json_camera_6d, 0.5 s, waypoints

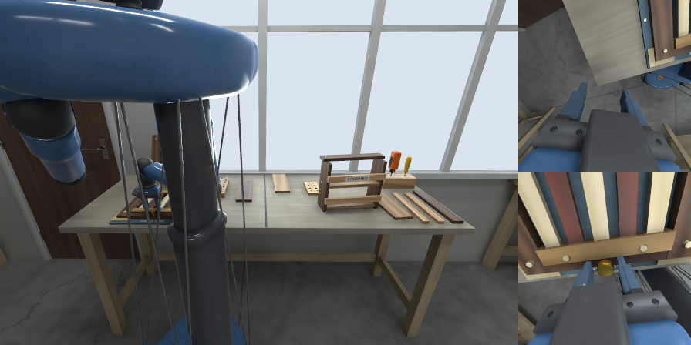R -504 177 1116, -1 93 38, 100 -1 4, 45. L -845 -4 1065, -6 89 46, 86 28 -43, 63. Base. Camera 648, 0 -92 -38
{"right": {"position": [-0.504, 0.177, 1.116], "rotation": [-0.038, -0.378, 0.925, 0.999, -0.008, 0.038], "gripper": 0.045}, "left": {"position": [-0.845, -0.004, 1.065], "rotation": [0.509, -0.366, 0.779, 0.859, 0.282, -0.428], "gripper": 0.063}, "base": [0.000, 0.000, 0.000]}

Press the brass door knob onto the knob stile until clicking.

{"right": {"position": [-0.503, 0.170, 1.113], "rotation": [-0.038, -0.378, 0.925, 0.999, -0.012, 0.037], "gripper": 0.045}, "left": {"position": [-0.845, -0.004, 1.065], "rotation": [0.509, -0.366, 0.779, 0.859, 0.282, -0.428], "gripper": 0.063}, "base": [0.000, 0.000, 0.000]}
